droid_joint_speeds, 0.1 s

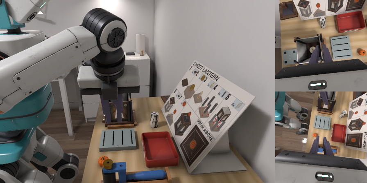R joints 100 82 -77 105 -63 98 -53, 387 -348 204, 5 39 -92, 99 -13 0, 18. L joints 95 1 -90 103 -110 90 94, 430 -85 105, 43 -6 -90, -13 -99 0, 18. Torso joints 291. Camera 353 -786 469, 21 89 -40, 97 -23 0

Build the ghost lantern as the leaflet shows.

[0.00, -0.01, 0.00, 0.00, 0.00, 0.00, 0.01, 0.86, 0.19, 0.19, 0.23, -0.03, 0.25, 0.15, -0.18, 0.56, 0.000]
